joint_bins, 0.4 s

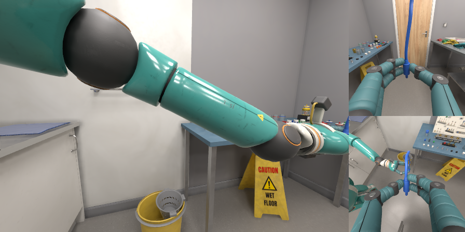R joints 122 108 -87 83 -44 85 -131, 432 -428 433, 45 54 -71, 77 -64 0, 6, tips 0 -14 144, 12 9 146, -12 11 146. L joints 97 10 -101 68 -46 -29 -127, 549 -296 159, 50 -86 -6, -86 -50 -8, 7, tips 0 12 144, 12 -12 146, -12 -13 146. Torso joints 479. Base. Camera 196 22 244, 96 24 -14, 24 -97 0

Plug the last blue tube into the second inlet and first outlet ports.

128 128 128 128 128 128 128 0 128 128 128 128 128 128 128 128 128 128 128 128 128 128 128 128 0 128 128 128 128 128 128 128 128 128 128 87 124 147
